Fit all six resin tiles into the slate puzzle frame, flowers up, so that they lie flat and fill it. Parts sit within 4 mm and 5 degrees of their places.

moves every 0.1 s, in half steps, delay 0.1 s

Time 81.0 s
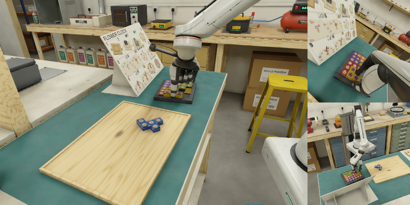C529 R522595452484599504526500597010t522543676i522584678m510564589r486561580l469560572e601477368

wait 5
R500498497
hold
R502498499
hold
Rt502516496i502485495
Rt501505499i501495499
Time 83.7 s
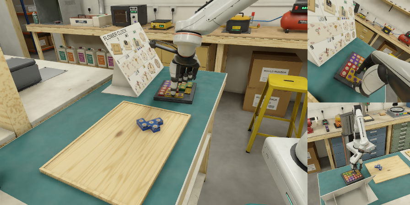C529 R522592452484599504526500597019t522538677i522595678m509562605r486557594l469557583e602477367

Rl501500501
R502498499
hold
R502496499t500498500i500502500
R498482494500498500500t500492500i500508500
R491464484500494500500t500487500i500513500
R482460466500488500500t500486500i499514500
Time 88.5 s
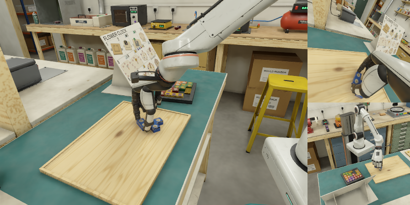C529 R489597398487599494453499588030t521530677i521602679m509562605r486557594l470556585e601476359

Rt501521495i502480495r500500496l501501496
R503490500t502521495m500500495r500500496l501501496
R503476500501500504500i503480496m500500495r500500496
R505462504502496509500r500500496l500501497
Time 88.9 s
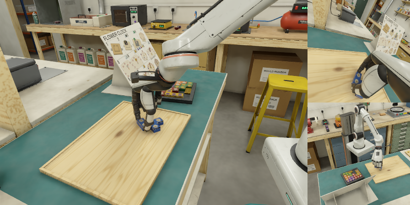C529 R489597398487599494453499588028t521532676i521600678m509561600r486557589l470557580e602476359

R513458510504488512500m500500496r500501496l500501497
R521460522508478514500t501520496m500500496r500501496l500501497
R529470528510472513500
R533480530511470512500m500501496r499501497l500501497
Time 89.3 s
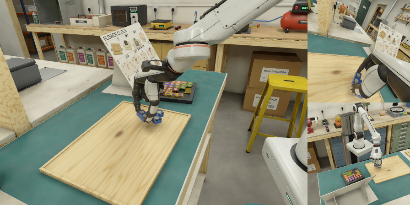C529 R491588401479598496446492584028t522532676i522601678m509561594r486558584l470558576e612475358

R534484532511468512500
R534488535512468509500
R534490535510470507500m500502499r500502498l500500499
R531490534510472507500
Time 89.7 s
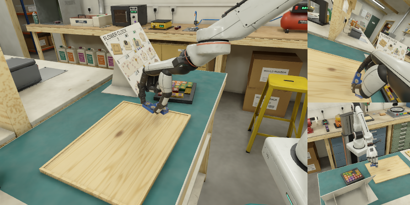C529 R498585408472596499428480567028t522532676i522600678m509562590r486558581l469559573e621474355

R531492534509472506500
R531492534508472504500
R531496534506472501500
R530496533506470501500
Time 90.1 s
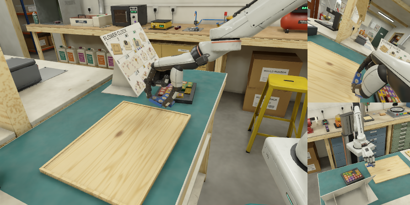C529 R504583415469595499417473548029t522532676i522600678m509564589r486560580l469559573e623474353

R531498534506468501500
R529498536504468499500
R528498537503466498500
R525498534503466498500
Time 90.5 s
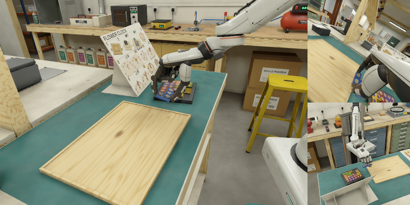C529 R511583423469595497408471525029t522532676i522600678m509564589r486560580l469559573e618474357

R525498534503464498500
R524500532503464498500
R523500530505464496500
R520500527504464495500
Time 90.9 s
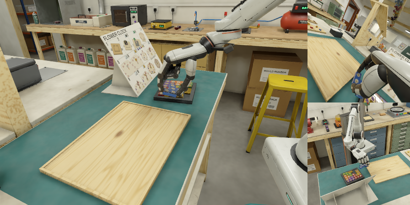C529 R517583429472596492404472499029t522532676i522600678m509564589r486560580l469559573e612475367

R518500527504464495500
R516502525504464495500
R515502524504464495500
R515500524505464494500
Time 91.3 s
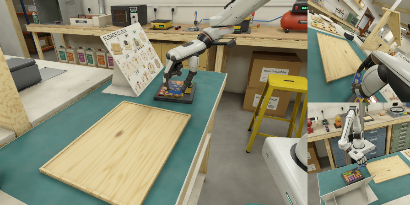C529 R522583435478597489407475472029t522532676i522600678m509564589r486560580l469559573e607478378

R514500522505464494500t503520496r499501500
R514502519505464494500
R513502518505466494500
R513502518507464492500
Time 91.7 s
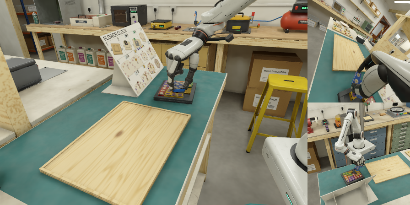C529 R526584440485598488418481447029t523532676i522600678m509564589r485561580l469559573e602482388

R513502518507464492500
R513504518506464491500
R512504516506466491500
R511504514506466491500
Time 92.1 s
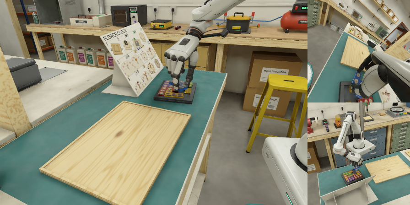C529 R530585444494599490434488425029t523532677i522600678m509564589r485561580l469559573e597487395

R514506515506466488500
R514508515506466488500
R512510513504466489500
R511514512503468488500
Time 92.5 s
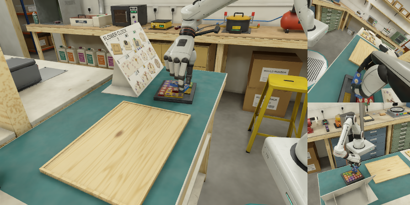C529 R533586448504600494455496411029t523532677i522600678m509564589r485561580l469559573e592492401

R507520510502474489500
R505518506498484491500t500520495i502480495
R503508500499494496500
hold
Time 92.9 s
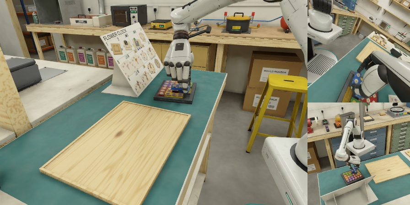C529 R535590451512599496473499404029t523532676i522600678m509564589r485561580l469559573e586497405

hold
hold
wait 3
R502498496
hold
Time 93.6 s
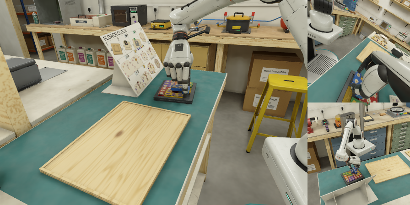C529 R535590451513599496473500404029t522532676i521600678m509564589r485561580l469559573e586497405

hold
hold
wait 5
R508504497502500503500
R513510498502500506500
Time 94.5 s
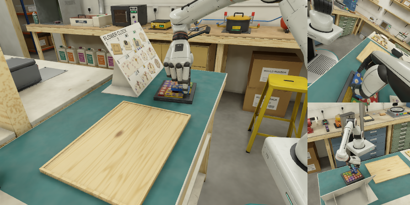C529 R535590451512599496473500404029t522532676i521600678m509564589r485561580l469559573e586497405

R512508499
R504502499501500502500
R499500498
R500502497
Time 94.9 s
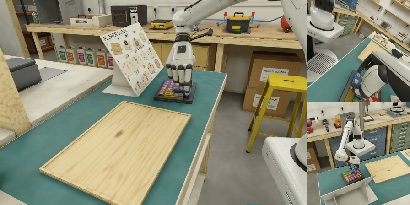C529 R537592451510599497473500404029t522532676i521600678m509564589r485561580l469559573e587496404

R502504499
R502504499
R502502499
hold
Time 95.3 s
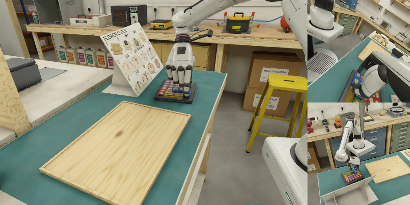C529 R536594451510599497473500404029t522532676i521600678m509564589r485561580l469559573e587496405

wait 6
R499502498
R496504501
R496504501
R499504498
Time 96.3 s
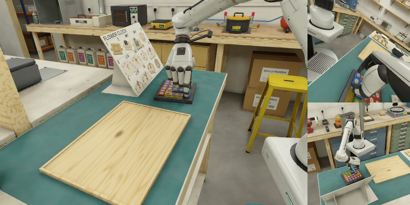C529 R536594451510599497473500404029t522532676i521600678m509564589r485561580l469559573e587497405

hold
R502502499
hold
hold
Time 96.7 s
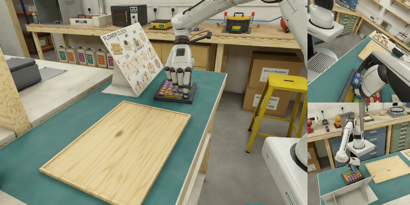C529 R536595451510599497473500404029t522532676i521600678m509564589r485561580l469559573e586497405

hold
R503498498
hold
hold
hold
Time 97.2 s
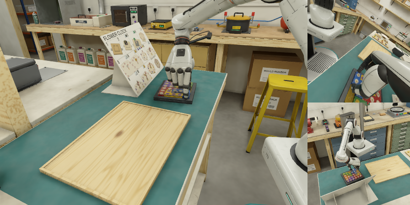C529 R536596451510599497473500404029t522532676i521600678m509564589r485561580l469559573e586497405

Rt500510498i501490498
Rt499500500i500499500
Rt500499500i500501500
Rt500499500i500502500
Rt501499500i500502500
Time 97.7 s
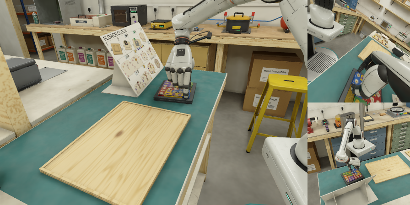C529 R536596451510599497473500404032t521529676i521602678m509564589r485561580l469559573e586497405

Rt500498500i500502500
Rt500495500i500505500m500499506r500499502l501498503
Rt500496500m500499508r500497509l501496505
Rm500500508r500499507l501498507
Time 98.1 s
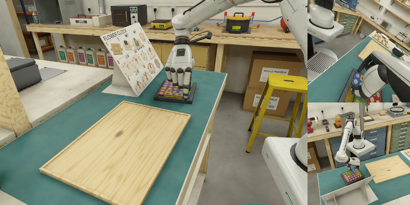C529 R536596451510599497473500404037t521526676i521606678m509563593r485560581l469558574e587497405

Rm500500508r500499504
R500496497m500499507r500500503l501500503
R500492497m500499506r500500503l501500502
R502486499r500500503l501500502
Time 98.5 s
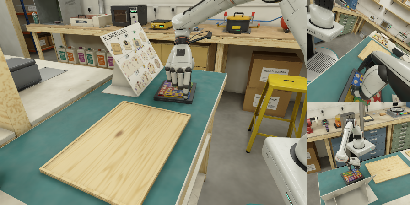C529 R536595451510599497473500404039t522525676i521608678m509562603r486558589l469556581e587497405

R502484499r500500503l500500503
R502486499r500500503
Rr500499502l500500502
Rr500499502l501500501
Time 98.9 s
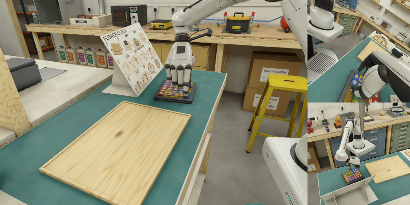C529 R536593451510599497473500404039t522525676i521608678m509562605r486558592l469556584e587496405

hold
hold
R500480497t499495500i500505500
R500462497t499491500i500509500
R502446499t500492500
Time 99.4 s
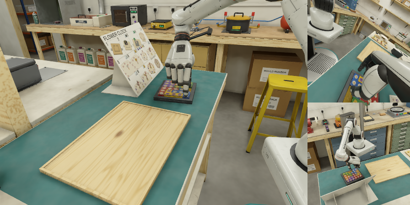C529 R536590451510599497473500404043t521522676i521611678m509562605r486557594l470556584e587496404

R503440498
R504432495
R506426491
R510426487
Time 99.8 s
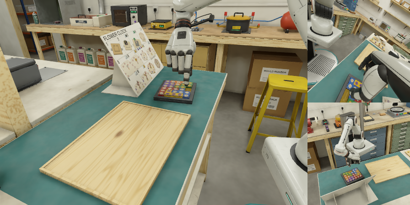C529 R536576450510600498473500404052t521516676i521617678m509562605r486557594l470556584e589493401

R517432482497500500500
R521450474
R523466470
R517484480
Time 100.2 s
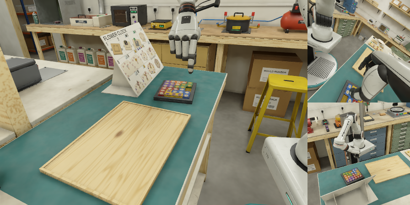C529 R540564446509600497473500404052t521516676i521617678m509562605r486557594l470556584e593489396

R508494491
hold
hold
hold
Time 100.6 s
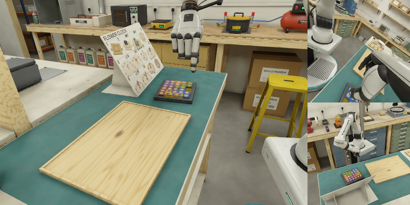C529 R541563444510599497473500404052t521516676i521617678m509562605r486557594l470556584e594487394

hold
hold
hold
hold
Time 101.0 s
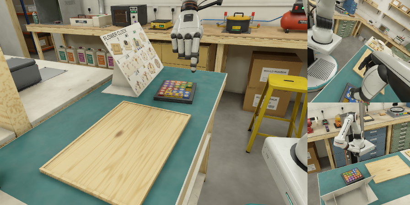C529 R541563444510599497473499404052t521516676i521617678m509562605r486557594l470556584e594487394

hold
hold
hold
hold
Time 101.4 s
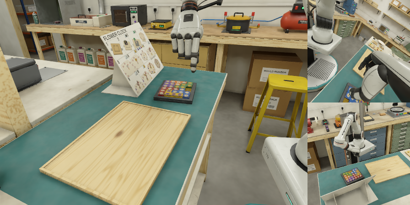C529 R541563444510599497473499404052t521516676i521617678m509562605r486557594l470556584e594487394

done
